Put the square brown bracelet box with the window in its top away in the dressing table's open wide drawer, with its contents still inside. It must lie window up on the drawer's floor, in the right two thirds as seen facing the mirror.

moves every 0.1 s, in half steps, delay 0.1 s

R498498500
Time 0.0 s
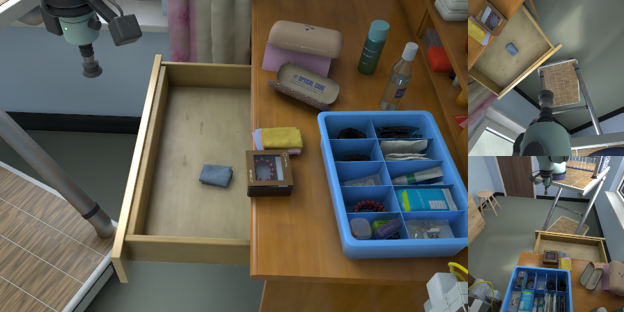C550 R462589363500600500453500412040e427459394

R504502502
R514508504
R530520509
R548534514
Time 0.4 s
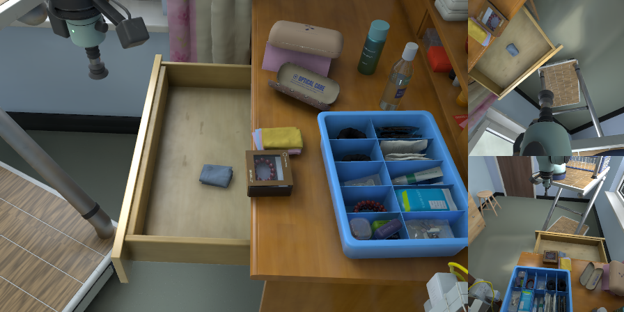C550 R465590364500600500453500412040e428460395

R565544516
R575550519
R577556521
R577556521
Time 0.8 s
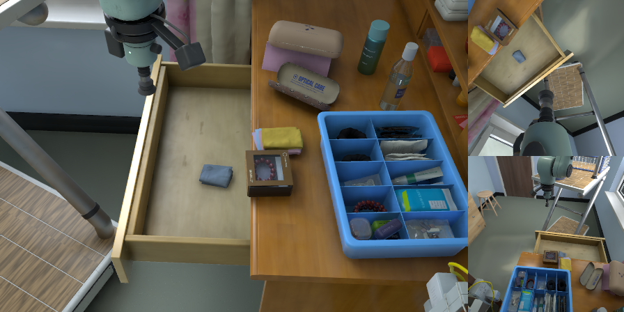C550 R478599367499600500453500412040e440470398

R577558521
R577558519
R575560519
R573562520
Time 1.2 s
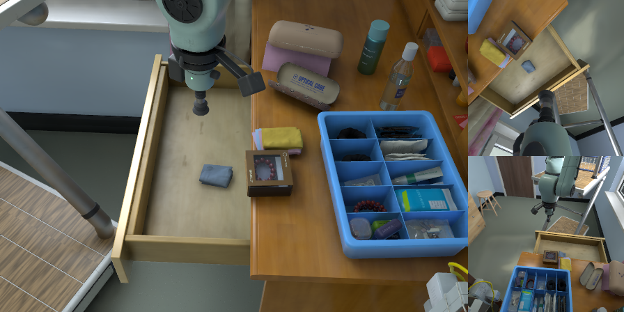C550 R497614372499600500453500412040e453486401

R571564518
R569566516
R565568516
R561572516e534590507
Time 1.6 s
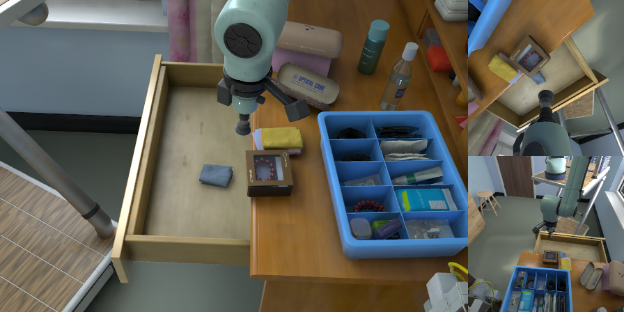C550 R514629376499600500453500412040e463504403

R548568514e526584505
R532560509e520568501
R516546505
R506530502
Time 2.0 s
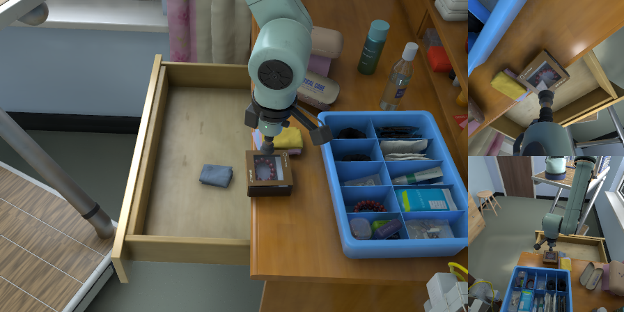C550 R523644378499600500453500412040e469522403

R502514500
hold
hold
hold
R498498500
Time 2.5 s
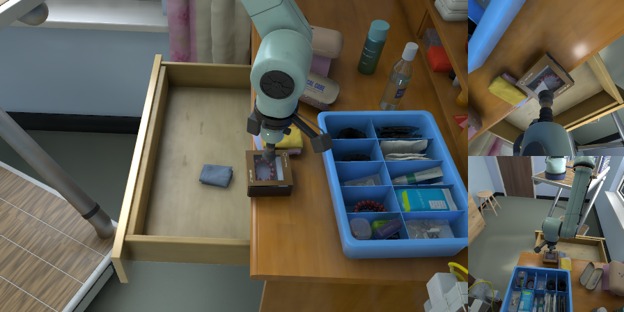C550 R524647378500600500453500412040e470526403

hold
R496496500
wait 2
R498498500500500500460
R498504500
R498512500
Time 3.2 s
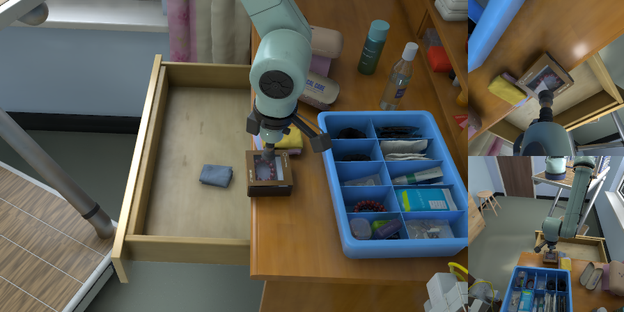C550 R524647378500600500453500412040e470526403

R498520500
R498528500
R498524500
R498518500
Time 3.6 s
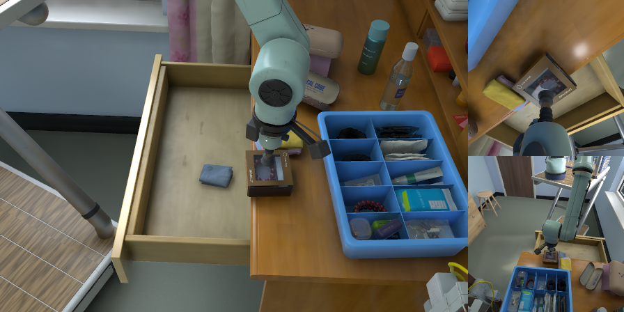C550 R524652378500600500453500412040e471530403

R498512500
R498508500
hold
R498500500
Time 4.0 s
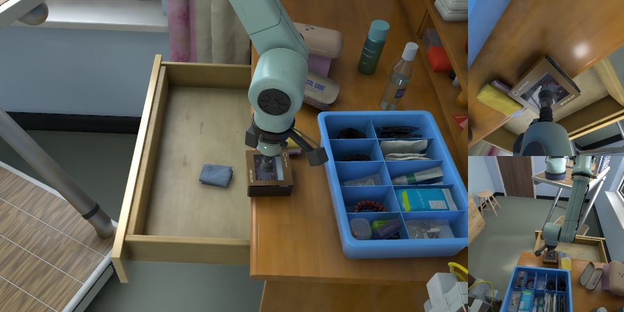C550 R524656378500600500453500412000e472533402

hold
hold
R498492500
R496480500
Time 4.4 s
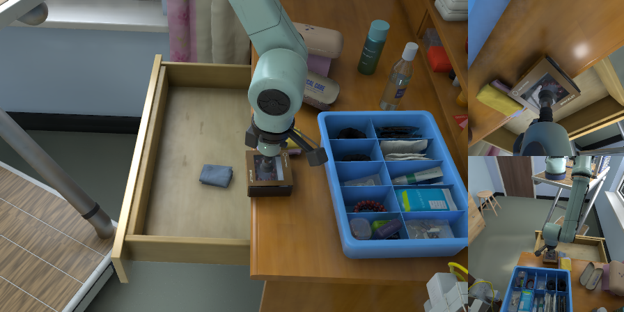C550 R524656378500600500453500412000e472533402

R488462498
R472452493500502500500
R442460486
R419474481500504500500
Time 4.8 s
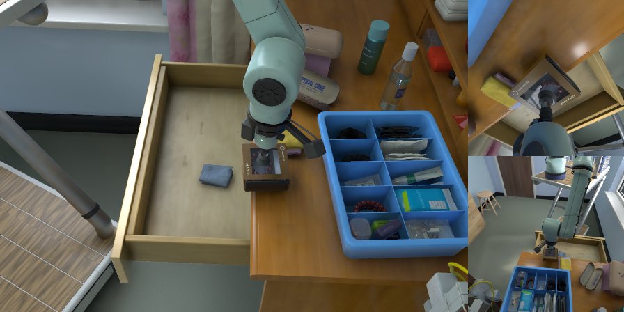C550 R521649377500600500452500412000e470525402

R409500479500504500500
R409526477500504500500
R419552479500506500500
R436570486
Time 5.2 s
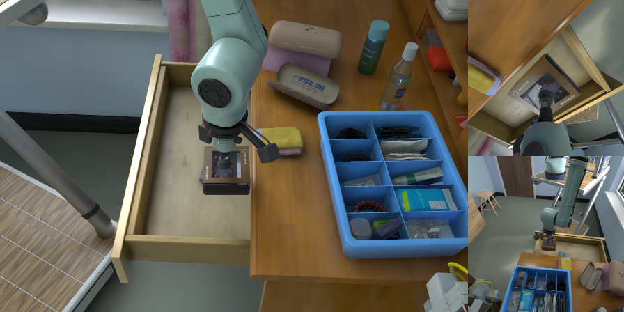C550 R502649373500600500450500413000e469516398

R458586491500504502500
R478592495500504500500
R492582498
R496568500
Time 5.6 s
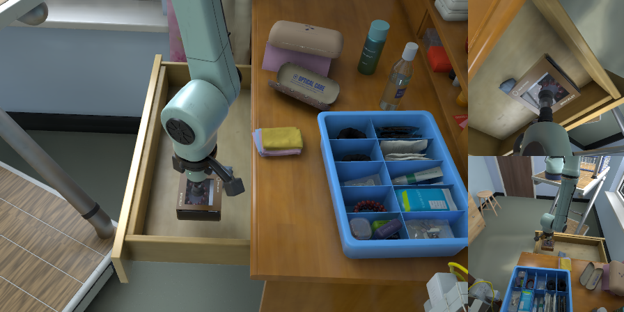C550 R492667371500600500447500415000e474530393

R500548500
R500530500
R500518500
R498514500
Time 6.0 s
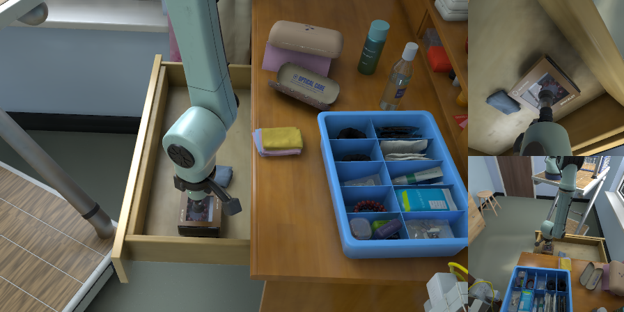C550 R492679370500600500447500415000e475541391

hold
hold
R498502500500500500530
hold
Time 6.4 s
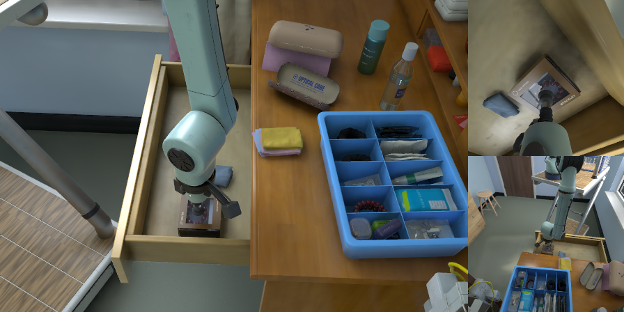C550 R492681370500600500447500415000e475542391

hold
hold
R498496500
R498488500
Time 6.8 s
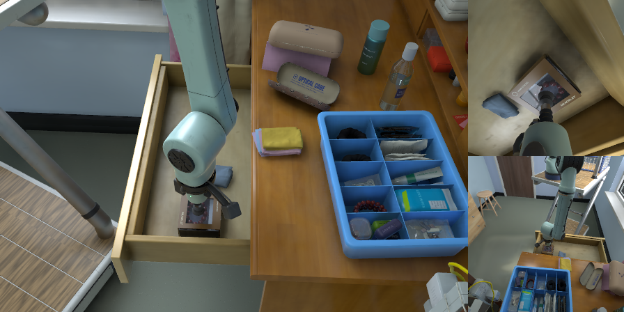C550 R492681370500600500447500415040e475543391

R498478500
R500458502
R500438502
R498420500
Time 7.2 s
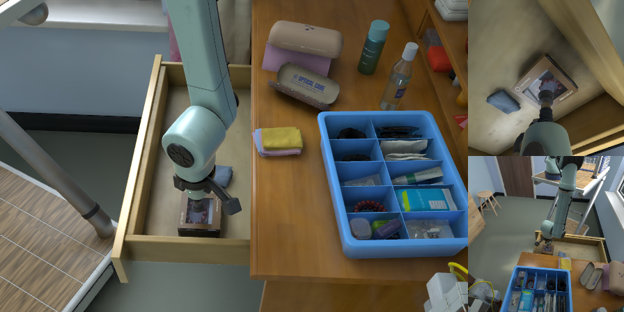C550 R492677370500600500447500415040e475538391

R498410500
R498412500e479424519
R498422500
R500444500
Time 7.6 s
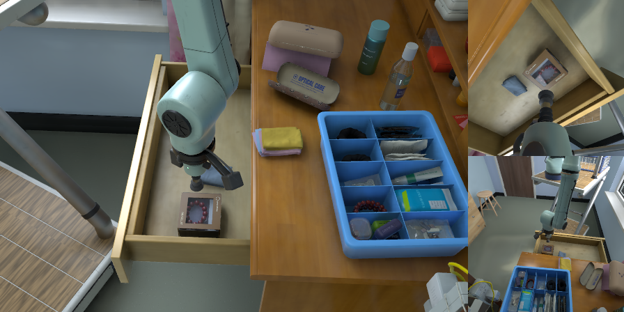C550 R492658371500600500447500415040e472521393

R498466500
R498484500
hold
hold
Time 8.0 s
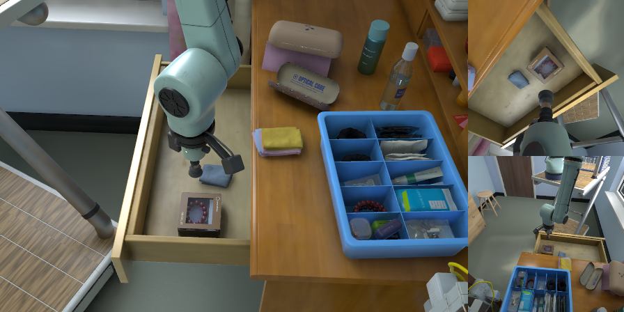C550 R492650371500600500447500415040e470514395

hold
hold
hold
hold
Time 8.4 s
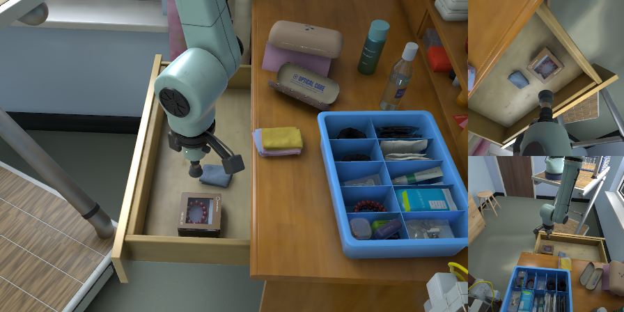C550 R492650371500600500447500415040e470514395

hold
hold
hold
hold
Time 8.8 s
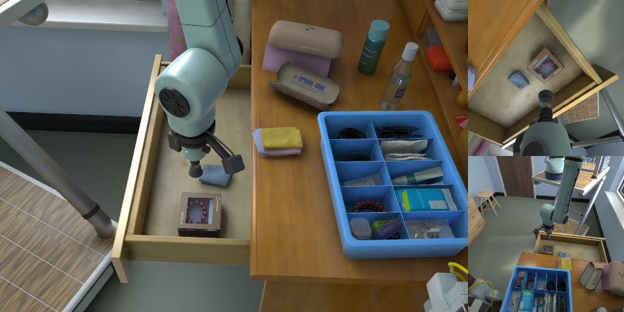C550 R492650370500600500447500415040e470514395

done
